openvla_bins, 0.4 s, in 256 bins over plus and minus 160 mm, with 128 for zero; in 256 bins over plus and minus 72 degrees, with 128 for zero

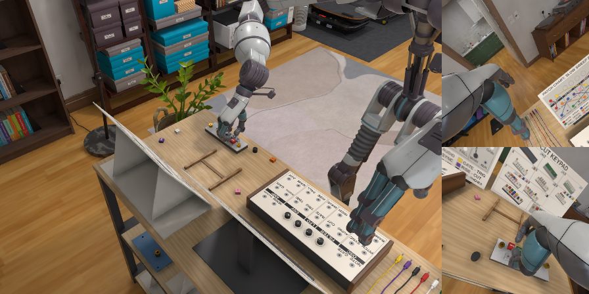R 41 -38 1393, 1 75 66, -80 40 -44, 7, tips 25 39 133, 27 78 136, 9 54 93. L 267 95 574, 1 75 66, 86 -35 38, 119, tips 22 14 152, 30 -130 154, 6 -130 154. Base. Camera 936, -1 -75 -66

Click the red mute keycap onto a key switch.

127 129 127 128 128 128 15 128 128 128 128 128 128 128 128 128 128 128 128 128 128 128 255 128 128 128 128 128 128 128 128 128 128 128 128
